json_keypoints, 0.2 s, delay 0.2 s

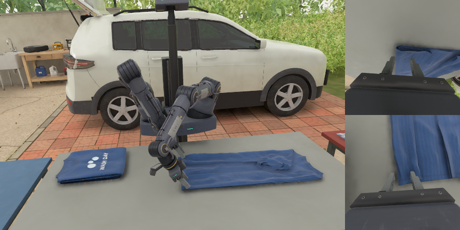R 316 -7 43, 11 50 -86, 99 -8 8, 43. L 555 -20 41, -8 50 -86, -100 -1 8, 43. Base. Camera 1470 -131 747, -92 7 -38, 9 99 -5
{"right": {"points": [303.0, -66.5, 146.3, 284.3, -4.5, 40.4, 347.0, -9.3, 45.3]}, "left": {"points": [564.2, -80.4, 144.9, 523.2, -20.8, 44.1, 586.1, -19.9, 38.8]}, "base": [0.0, 0.0, 0.000]}

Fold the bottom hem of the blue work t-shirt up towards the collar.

{"right": {"points": [303.8, -66.7, 144.2, 285.1, -4.7, 38.3, 347.8, -9.5, 43.3]}, "left": {"points": [564.8, -80.1, 143.2, 523.7, -20.5, 42.4, 586.7, -19.6, 37.1]}, "base": [-0.1, 0.1, 0.000]}
